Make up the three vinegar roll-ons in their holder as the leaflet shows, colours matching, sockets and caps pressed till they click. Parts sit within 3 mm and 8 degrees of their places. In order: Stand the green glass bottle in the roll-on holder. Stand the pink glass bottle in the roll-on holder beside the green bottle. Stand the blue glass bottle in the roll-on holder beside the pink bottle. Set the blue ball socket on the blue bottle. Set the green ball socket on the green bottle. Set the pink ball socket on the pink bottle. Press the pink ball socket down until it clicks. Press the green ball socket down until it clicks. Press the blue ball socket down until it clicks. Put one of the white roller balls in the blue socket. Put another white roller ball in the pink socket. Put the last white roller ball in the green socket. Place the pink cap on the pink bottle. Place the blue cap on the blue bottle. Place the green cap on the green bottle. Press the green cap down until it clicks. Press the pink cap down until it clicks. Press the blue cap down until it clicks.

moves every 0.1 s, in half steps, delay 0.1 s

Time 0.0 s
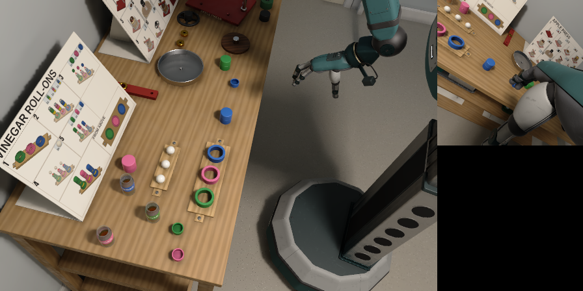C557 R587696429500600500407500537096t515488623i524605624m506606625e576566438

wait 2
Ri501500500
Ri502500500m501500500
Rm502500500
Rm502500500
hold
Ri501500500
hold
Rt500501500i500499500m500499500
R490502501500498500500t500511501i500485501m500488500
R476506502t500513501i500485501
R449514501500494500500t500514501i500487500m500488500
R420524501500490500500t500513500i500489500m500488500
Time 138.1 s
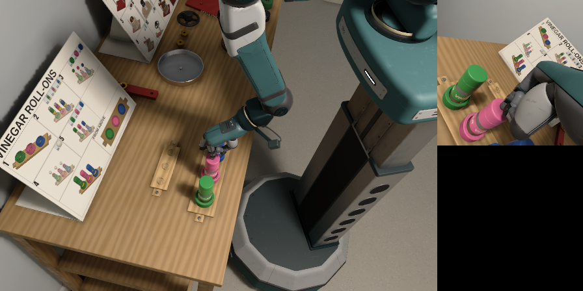C557 R516715381485599496403485480000t522544580i517547624m507544575e517585385

R499482506502500499500
R502468514502504499500i500502501
R507458530502510499500i500501500
R510458549500516500500i500502501
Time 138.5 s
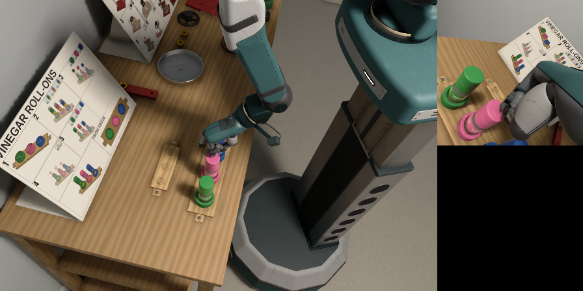C557 R516711382487599497403487480000t521544580i518546624m507544575e517581386

R513480562500520500500
R514508567500522500500
R513530557500518500500
R509538542500514500500
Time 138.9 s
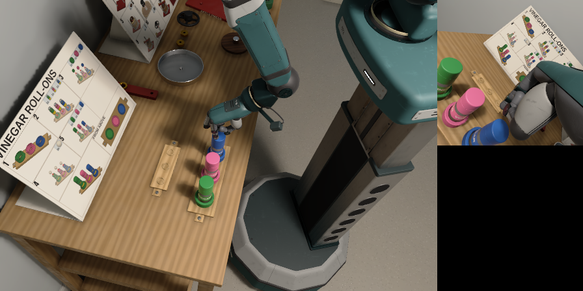C557 R518707393487599499401487493000t522544580i518548625m507544575e516578397

R503534526500508500500
R502524514
R502520506
R507522502500500500500
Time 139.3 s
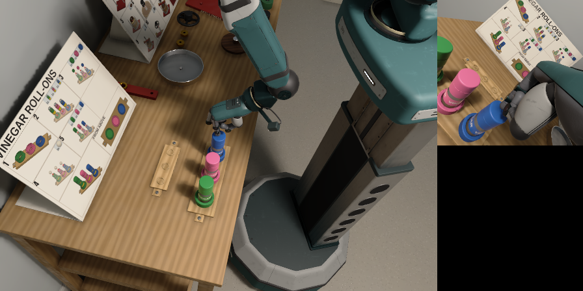C557 R519713399487599500401487500000t522544580i518548625m507544575e515586403

R508526501
R510532502i499500500
R510536502i499499500
R510538502i500498499
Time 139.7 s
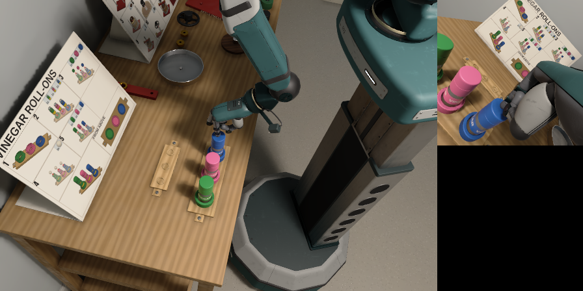C557 R520714399485599500401485500000t522544580i517549625m507544575e515588403

R508540504
hold
Ri501495498
R497502500500500500500
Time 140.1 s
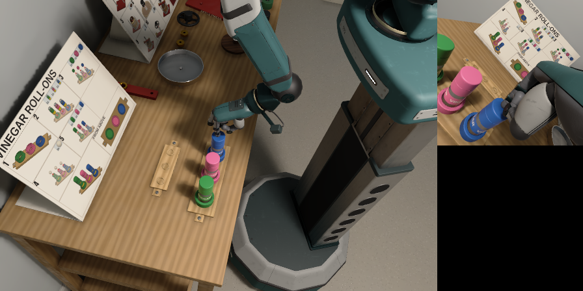C557 R520714399483599499401483500000t522544580i517551625m507544575e515589403

Ri501494498
R493504501
Ri499503501
Ri500502501
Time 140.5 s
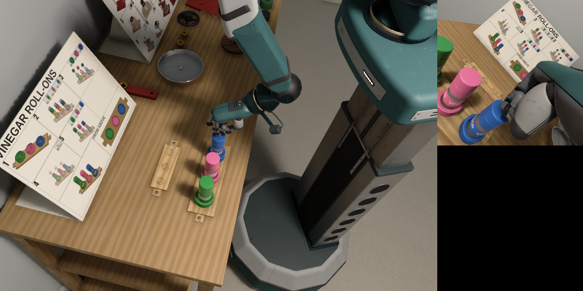C557 R520714399483598499402483501000t522544580i518546624m507544575e515590403

hold
hold
Ri499500500
hold
